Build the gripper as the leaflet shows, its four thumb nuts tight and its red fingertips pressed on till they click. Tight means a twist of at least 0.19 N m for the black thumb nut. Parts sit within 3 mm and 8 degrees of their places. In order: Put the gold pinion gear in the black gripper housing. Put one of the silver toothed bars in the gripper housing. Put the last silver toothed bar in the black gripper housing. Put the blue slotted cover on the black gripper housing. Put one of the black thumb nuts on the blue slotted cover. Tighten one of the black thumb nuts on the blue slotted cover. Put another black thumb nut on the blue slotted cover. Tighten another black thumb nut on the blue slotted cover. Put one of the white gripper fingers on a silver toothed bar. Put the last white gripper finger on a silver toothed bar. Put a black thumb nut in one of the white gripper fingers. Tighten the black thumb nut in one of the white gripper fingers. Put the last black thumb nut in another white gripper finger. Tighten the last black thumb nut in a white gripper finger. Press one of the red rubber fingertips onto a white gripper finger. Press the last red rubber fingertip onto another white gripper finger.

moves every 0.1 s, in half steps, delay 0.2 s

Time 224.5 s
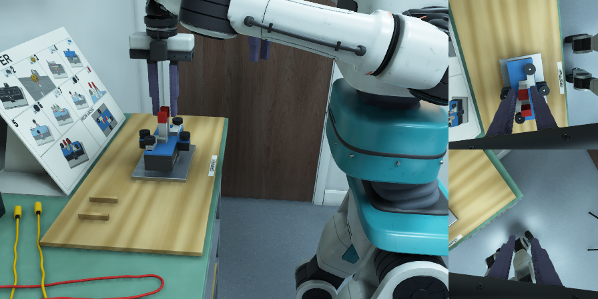C527 R526568521500600500574500567032e574521575 L470586463500600500600500493028e499517393

hold
L502474499
L504448495
L509434477
L521434455
L533446426
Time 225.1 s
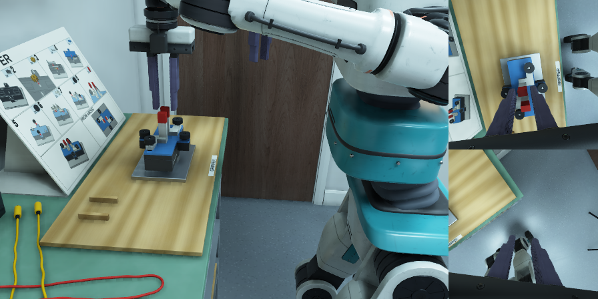C527 R526568521500600500574500567032e574521575 L471580462500600500600500493028e499514393

L543462405e507468397
L547478400
L546490403
L535498425
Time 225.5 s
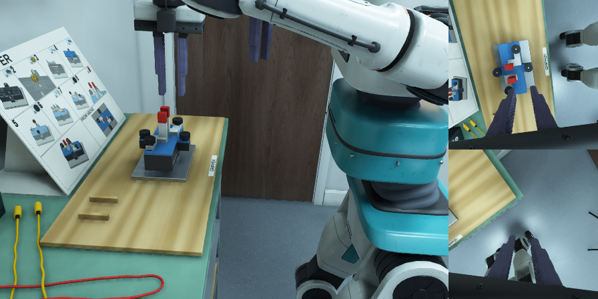C527 R526568521500600500574500567032e575521575 L478568447499600501600501492028e500506375

L523500451
L512500478
L503500493
hold
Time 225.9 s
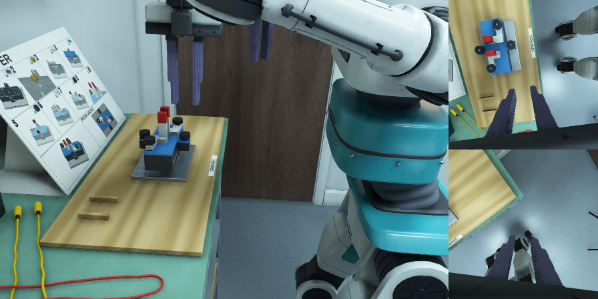C527 R526568521500600500574500567032e575521575 L486567431499600501600501493028e504506358

hold
hold
hold
hold
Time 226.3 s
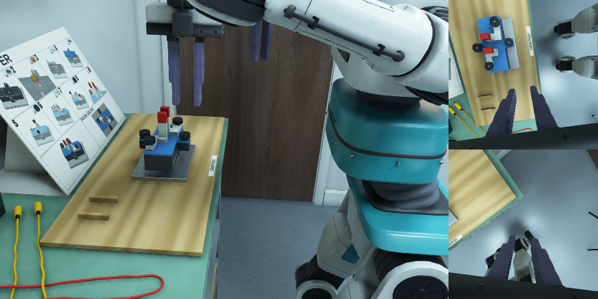C527 R526568521500600500574500567032e575521575 L486567430500600500600500493028e504506357

hold
hold
hold
hold
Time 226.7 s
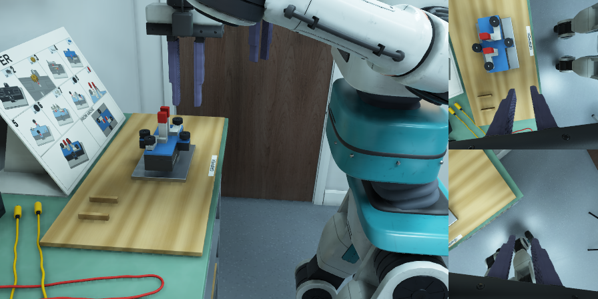C527 R526568521500600500574500567032e575521575 L486567430500600500600500493028e504506357

hold
hold
